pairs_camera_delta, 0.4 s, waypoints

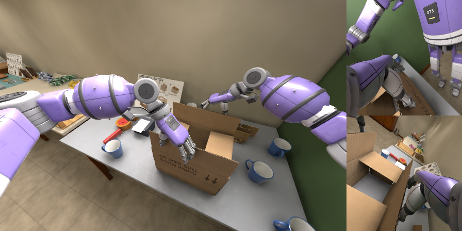R 191 0 552, 0 76 65, -89 -30 35, 90, tips 15 -6 125, 21 99 126, 4 99 126, -12 99 122. L 1 125 404, 0 76 65, -81 -38 44, 90, tips 15 5 125, 21 -100 126, 4 -99 125, -12 -100 122. Base. Head 7 41. Camera 1436, 0 -75 -66

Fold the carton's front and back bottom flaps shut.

R: position x=-24 y=+54 z=-27 rotation rx=+0.1 ry=+0.0 rz=+0.1 grip=-1 thumb thumb_x=+0 thumb_y=+0 thumb_z=+0 index index_x=+0 index_y=+0 index_z=-1 middle middle_x=+0 middle_y=+0 middle_z=+0 ring ring_x=-1 ring_y=+0 ring_z=+0 | L: position x=+24 y=-19 z=+57 rotation rx=+0.2 ry=-0.1 rz=-0.1 grip=-1 thumb thumb_x=+0 thumb_y=+0 thumb_z=+0 middle middle_x=+0 middle_y=+0 middle_z=+0 ring ring_x=+0 ring_y=+0 ring_z=+0 | base forward=+0 left=+0 turn_left=+0.0
